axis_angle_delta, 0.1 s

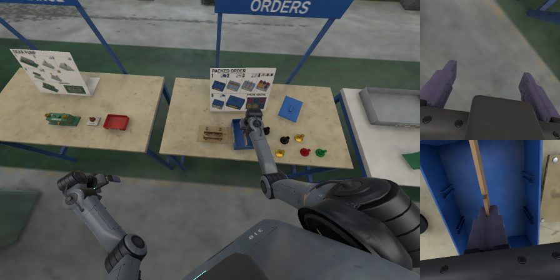R 428 -425 78, -1 0 -100, 46 89 -1, 3. L 527 418 135, 0 0 -100, 0 -100 0, 94. Base. Camera 208 -28 925, 31 -18 -93, -51 -86 0

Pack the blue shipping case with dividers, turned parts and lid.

right position: 0.0 0.0 -1.6; rotation: -0.48 -0.81 0.35 0.1; gripper: 0.0
left position: 0.0 0.0 0.0
base: 0.0 0.0 0.0
